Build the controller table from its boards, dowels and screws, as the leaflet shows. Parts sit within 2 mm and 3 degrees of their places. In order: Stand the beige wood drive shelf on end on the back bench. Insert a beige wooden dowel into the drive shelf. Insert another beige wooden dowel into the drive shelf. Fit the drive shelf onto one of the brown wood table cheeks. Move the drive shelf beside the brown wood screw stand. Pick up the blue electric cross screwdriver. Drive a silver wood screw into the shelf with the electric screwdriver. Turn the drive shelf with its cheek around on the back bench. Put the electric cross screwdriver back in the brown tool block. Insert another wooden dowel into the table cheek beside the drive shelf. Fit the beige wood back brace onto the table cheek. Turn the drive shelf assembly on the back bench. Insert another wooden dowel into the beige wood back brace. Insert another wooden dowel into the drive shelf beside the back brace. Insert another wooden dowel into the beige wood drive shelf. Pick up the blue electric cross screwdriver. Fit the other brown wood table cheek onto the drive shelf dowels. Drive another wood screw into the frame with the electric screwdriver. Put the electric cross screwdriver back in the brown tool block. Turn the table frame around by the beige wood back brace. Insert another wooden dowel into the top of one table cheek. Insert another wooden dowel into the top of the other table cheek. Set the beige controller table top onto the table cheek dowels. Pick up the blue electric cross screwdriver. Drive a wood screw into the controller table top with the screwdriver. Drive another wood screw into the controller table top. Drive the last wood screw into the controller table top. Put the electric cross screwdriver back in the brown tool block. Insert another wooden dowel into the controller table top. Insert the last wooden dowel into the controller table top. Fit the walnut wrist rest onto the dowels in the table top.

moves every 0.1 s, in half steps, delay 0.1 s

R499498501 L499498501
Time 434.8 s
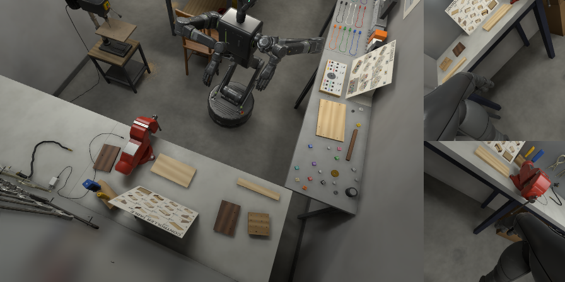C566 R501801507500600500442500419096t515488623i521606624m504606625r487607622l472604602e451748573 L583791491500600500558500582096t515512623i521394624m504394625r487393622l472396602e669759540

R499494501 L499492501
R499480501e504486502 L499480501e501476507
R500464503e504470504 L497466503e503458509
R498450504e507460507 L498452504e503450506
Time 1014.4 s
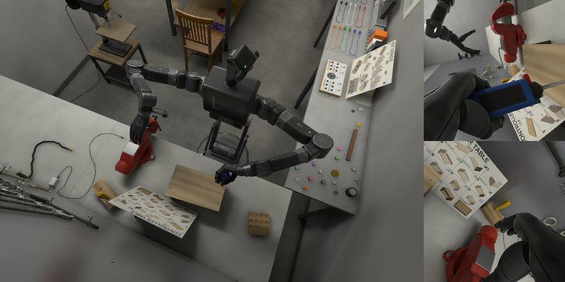C566 R407761382484599507458500409096t515488623i521605624m504606625r487607621l472604602e392735469 L508758315438552441570502428010t515468623i521436625m504452623r487444622l472444609e626735351

L501502501500502497500
L501508501
L499510501501500499500
L499508501
L499508501
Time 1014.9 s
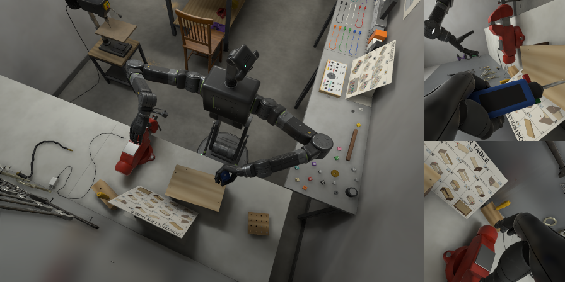C566 R407761382484599507458500409096t515488623i521605624m504606625r487607621l472604602e392735469 L508760315438553442569502428010t515468623i521436625m504452623r487444622l472444609e626736351

L501508501
L501504501
hold
hold
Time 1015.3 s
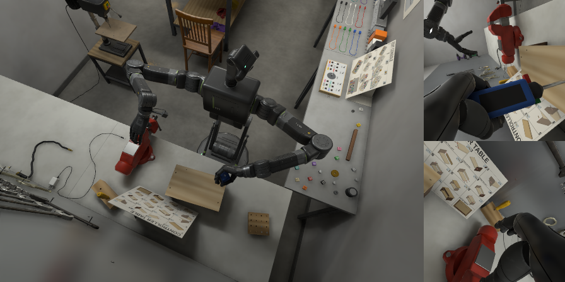C566 R407761382484599507458500409096t515488623i521605624m504606625r487607621l472604602e392735469 L508762315438553442569502428010t515468623i521436625m504452623r487444622l472444609e626736351

hold
hold
L501506501t499483495i500510498m500502499r500503499
L501516501t501471488i500517494m501505496r500505498
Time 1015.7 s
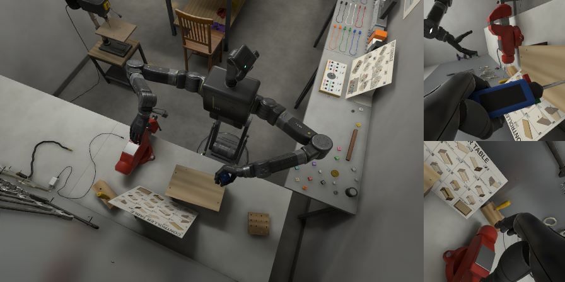C566 R407761382484599507458500409096t515488623i521605624m504606625r487607621l472604602e392735469 L508762315438553442569502428010t515468623i521436625m504452623r487444622l472444609e626736351

L501520501t503465484i499520493m501507496
L501518501t503465483i499521492
L503518503i499519493m500503499
L503524503i499518494e500500500
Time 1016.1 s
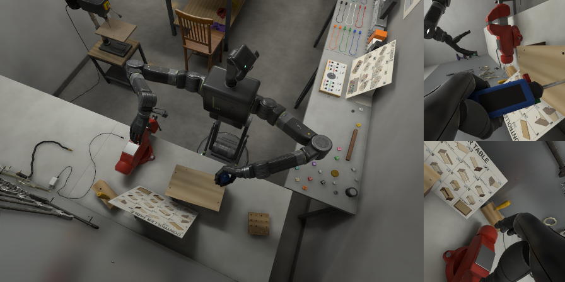C566 R407761382484599507458500409096t515488623i521605624m504606625r487607621l472604602e392735469 L508765315438552441569502428005t514466623i521438623m505454621r487446621l472444609e626738350

L501526501
L501528499t507464482m500504499r501504499
hold
hold
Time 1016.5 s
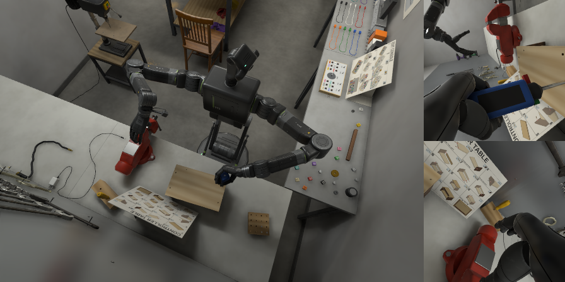C566 R407761383484599507458500409096t515488623i521605624m504606625r487607621l472604602e392735469 L508765316438552441570502428005t513467622i520438623m505454621r487445621l472444609e626737351

hold
L500526500
L500526500
hold
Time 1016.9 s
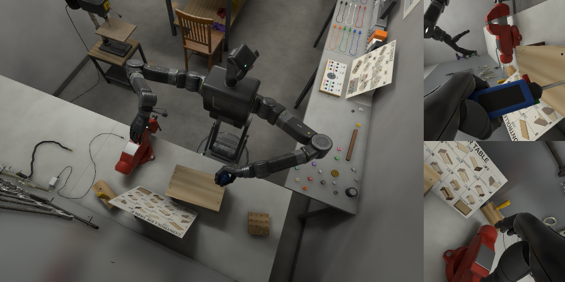C566 R407761383484599507458500409096t515488623i521605624m504606625r487607621l472604602e392735469 L508765316438552441570502429006t513467622i520438623m505453622r487445621l472444609e626737351

L501526499
hold
L503526500
hold
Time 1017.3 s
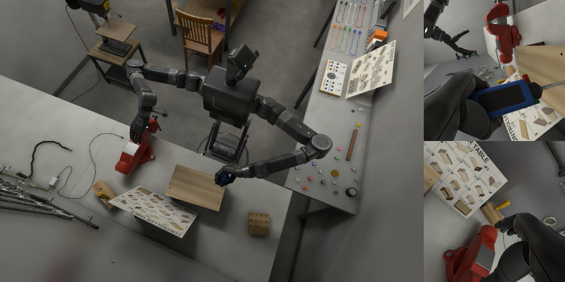C566 R407761383484599507458500409096t515488623i521605624m504606625r487607621l472604602e392735469 L508766315439552441570502429006t513467622i520438623m505453622r487445621l472444609e626737350

hold
L500526500
hold
hold
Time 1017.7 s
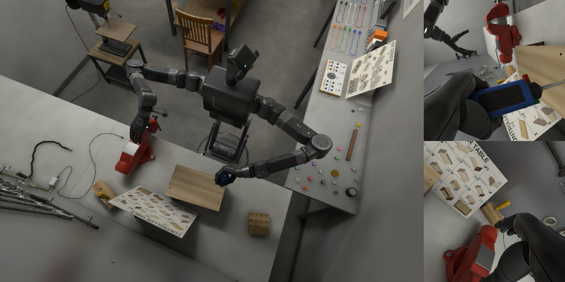C566 R407761383484599507458500409096t515488623i521605624m504606625r487607621l472604602e392735469 L508766315439552441570502429006t513467622i520438623m505453622r487445621l472444609e626737351

hold
L501524501
L501524501
hold
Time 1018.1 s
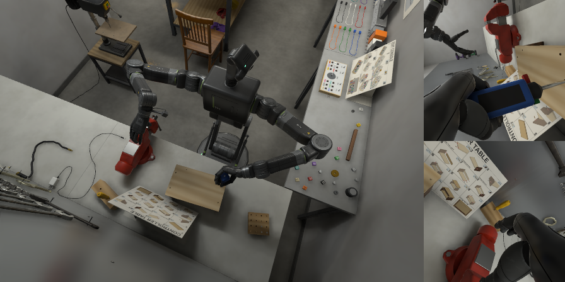C566 R407761382484599507458500409096t515488623i521605624m504606625r487607621l472604602e392735469 L508767315439552441570502429006t513467623i520438623m505453622r487445621l472444609e626737350

L501524501
hold
hold
L500524500
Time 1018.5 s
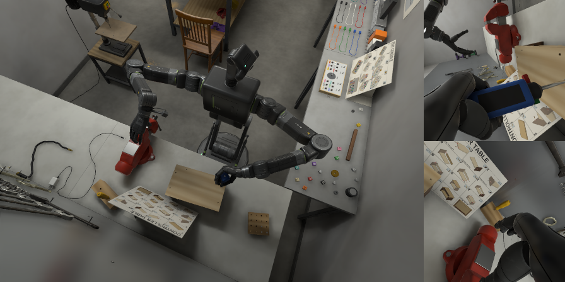C566 R407761383484599507458500409096t515488623i521605624m504606625r487607621l472604602e392735469 L508767315439552441570502429006t513467623i520438623m505453622r487445621l472444609e626737350

hold
L501524501
hold
hold
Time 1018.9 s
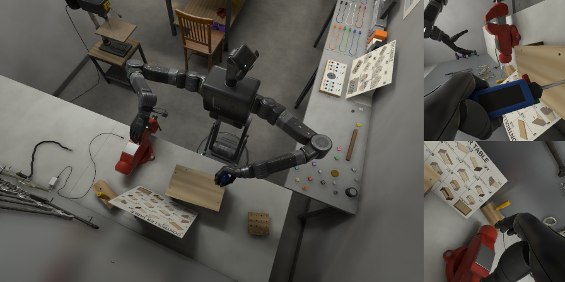C566 R407761383484599507458500409096t515488623i521605624m504606625r487607621l472604602e392735469 L508767315439552441570502429006t513467623i520438623m505453622r487445621l472444609e626737350

L501524501
hold
hold
L501524501
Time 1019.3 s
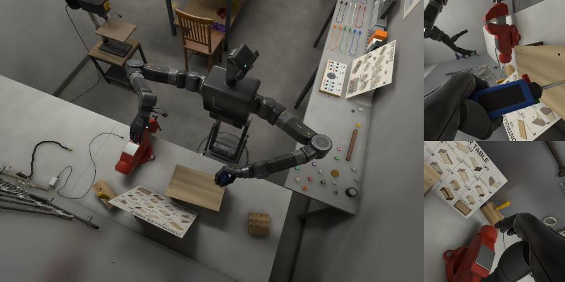C566 R407761383484599507458500409096t515488623i521605624m504606625r487607621l472604602e392735469 L508767315439552441570502429006t513467623i520438623m505453622r487445621l472444609e626737350

hold
hold
L500524500
hold
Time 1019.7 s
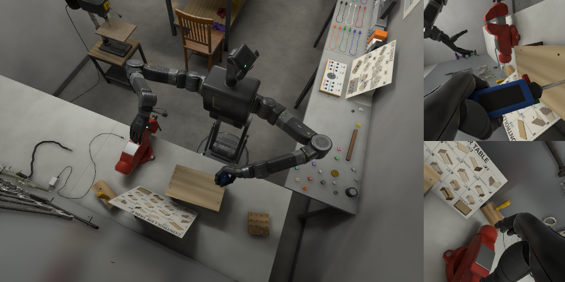C566 R407761383484599507458500409096t515488623i521605624m504606625r487607621l472604602e392735469 L508768315439552441570502429006t513467623i520438623m505453622r487446621l472444609e626738350

L501524501
hold
L501524501
hold
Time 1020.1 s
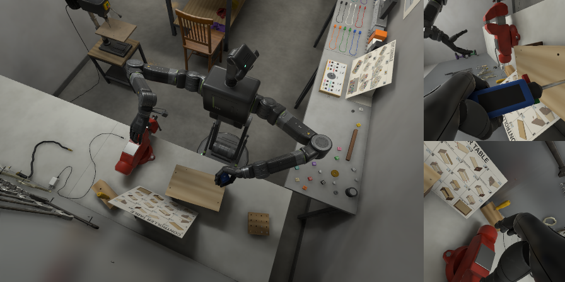C566 R407761383484599507458500409096t515488623i521605624m504606625r487607621l472604602e392735469 L508768315439552440570502429006t513467623i520438623m505453622r487446621l472444609e626738350

L501524501
hold
L501524501
hold
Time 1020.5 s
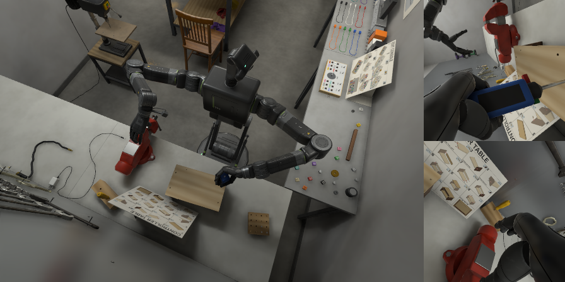C566 R407761383484599507458500409096t515488623i521605624m504606625r487607621l472604602e392735469 L508768315439552440570502429006t513467623i520438623m505453622r487446621l472444609e626738350

L501524501
hold
L501526501
hold
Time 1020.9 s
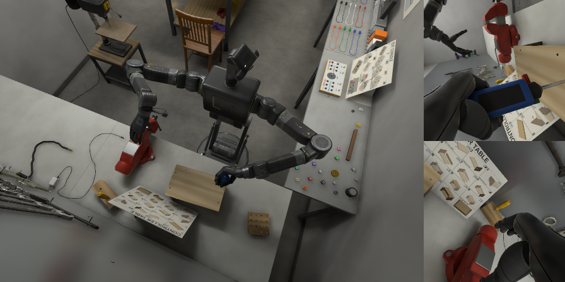C566 R407761383484599507458500409096t515488623i521605624m504606625r487607621l472604602e392735469 L508768315439552440571502429006t514467623i520438623m505453622r487446621l472444609e626738350

hold
hold
L499526501
hold
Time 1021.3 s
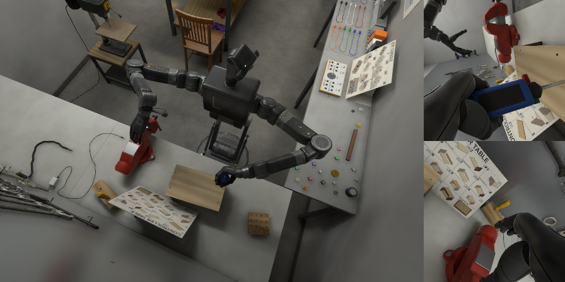C566 R407761383484599507458500409096t515488623i521605624m504606625r487607621l472604602e392735469 L508769315439552440571502429006t514467623i520438623m505453622r487446621l472444609e626738350

L501526501
L501526501
hold
hold
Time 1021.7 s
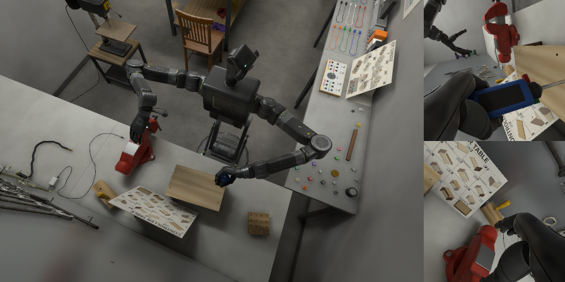C566 R407761383484599507458500409096t515488623i521605624m504606625r487607621l472604602e392735469 L508769315439552440571502429006t513467622i520438623m505453622r487446621l472444609e626738350

L501526501
hold
L500526503
L500528503
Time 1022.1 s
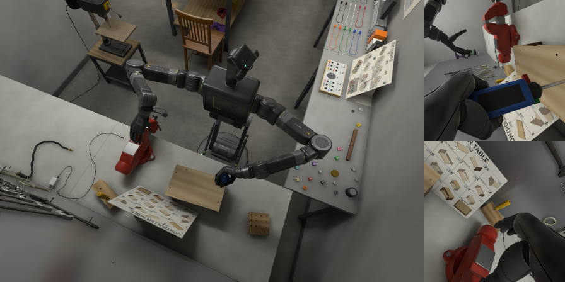C566 R407761383484599507458500409096t515488623i521605624m504606625r487607621l472604602e392735469 L508769315439552440571502429006t514467622i520438623m505453622r487446621l472444609e626738350

hold
hold
L501528501
hold
